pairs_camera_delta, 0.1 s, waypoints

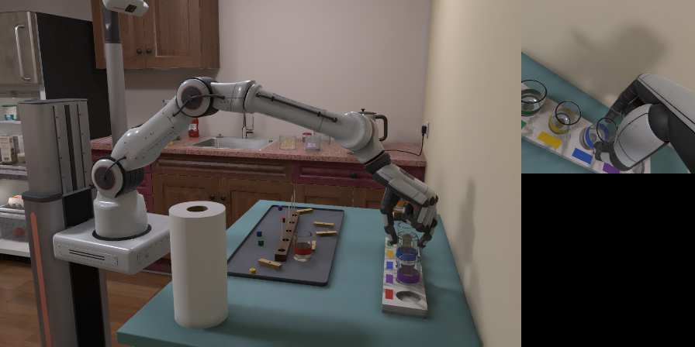R 360 159 1058, 0 98 22, 95 7 -32, 26, tips 21 34 176, 21 98 178, 9 64 89, -14 60 80, -31 60 72. Base. Camera 486, 0 -98 -22

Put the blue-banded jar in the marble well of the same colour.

position x=+2 y=+13 z=+4 rotation rx=+0.0 ry=-0.5 rz=-0.2 grip=-15 thumb thumb_x=+2 thumb_y=+13 thumb_z=-3 index index_x=+2 index_y=-13 index_z=-3 middle middle_x=+0 middle_y=+0 middle_z=+0 ring ring_x=+0 ring_y=+0 ring_z=+0 little little_x=+1 little_y=+0 little_z=+0 | base forward=+1 left=+0 turn_left=+0.0
